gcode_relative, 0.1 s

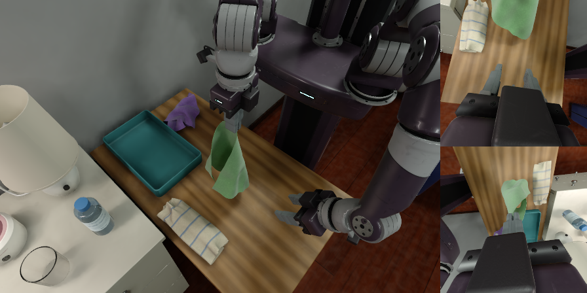R 406 25 351, 0 -1 -100, 100 9 -1, 2. L 395 205 162, 0 -65 -76, -100 0 0, 49. Base. Camera 706 275 790, -43 -42 -80, -68 73 -2

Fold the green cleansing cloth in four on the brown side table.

T1 G91 G1 X-0.4 Y-0.3 Z0.1 A0.0 B0.0 C3.1 S1.7
T2 G91 G1 X-1.2 Y-3.0 Z0.5
